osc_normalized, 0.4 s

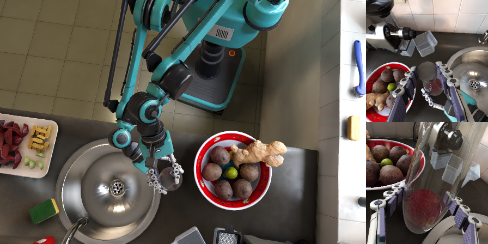R 829 63 120, 28 83 -47, 95 -32 0, 85. L 822 54 310, 58 41 -70, 57 -82 0, 41. Camera 784 91 1073, -19 -7 -98, -35 94 0

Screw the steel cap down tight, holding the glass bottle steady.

[0.000, 0.000, 0.000, 0.000, 0.000, 0.000, -0.30, -0.003, 0.007, -0.008, 0.002, 0.002, -0.450, 0.46]
